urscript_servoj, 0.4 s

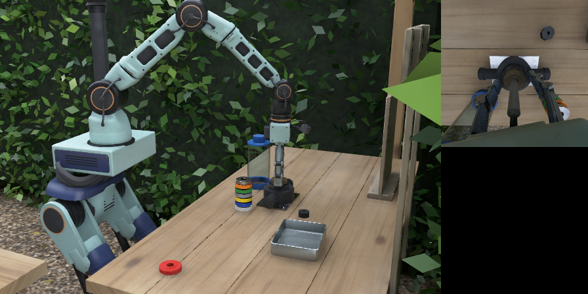R joints -15 43 7 93 -7 45 14, 534 185 845, -1 0 -100, 19 -98 0, 72. Torso joints 337. Base. Camera 877 -1241 1344, -34 90 -26, 93 35 -1
servoj([-0.2623, 0.7522, 0.1241, 1.6212, -0.1160, 0.7830, 0.2499])
rq_move(122)
set_torso([0.337])
set_base([0.000, 0.000, 0.0000])

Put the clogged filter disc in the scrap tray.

rq_move(218)
